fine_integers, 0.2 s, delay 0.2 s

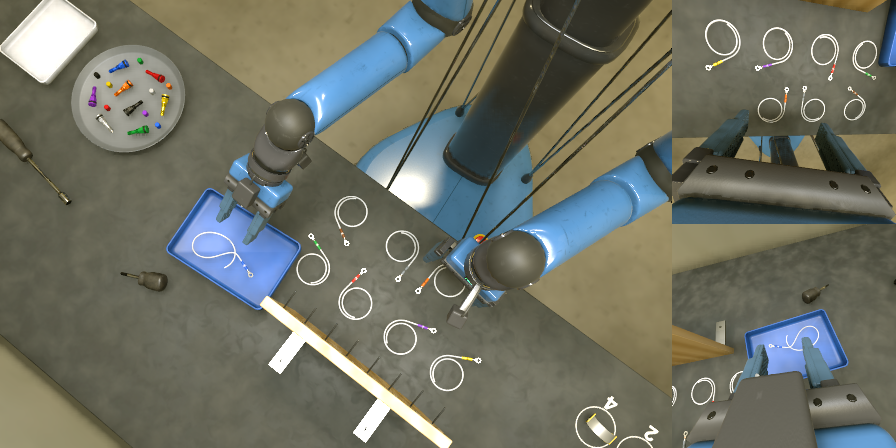R 467 -297 148, 71 -8 -70, -12 -99 0, 50. L 341 59 143, 10 -15 -98, -20 -97 13, 94. Camera 525 -46 1132, -15 -11 -98, -55 84 -1
46731,-29651,14826,28532,-1642,11914,4997,34081,5882,14283,29846,-2862,1746,9400

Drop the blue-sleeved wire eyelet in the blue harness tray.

46783,-29672,15468,28537,-1642,11924,4996,34102,5866,14282,29847,-2862,1746,9400
